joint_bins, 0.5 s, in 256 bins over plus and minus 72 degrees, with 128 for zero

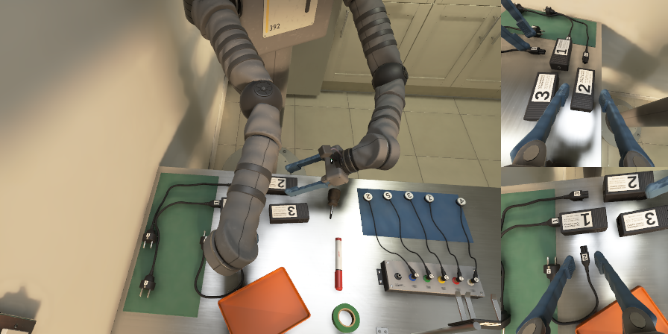R joints 81 -6 88 45 -37 -140 35, 581 -383 49, -39 16 -90, 38 93 0, 42. L joints 55 2 -56 67 -119 98 -98, 493 -173 52, -37 -67 -64, -88 48 0, 64. Camera 854 -462 814, -50 22 -84, 41 91 0

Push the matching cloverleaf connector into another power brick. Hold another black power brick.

124 129 127 126 129 132 127 3 126 127 126 124 129 125 126 49
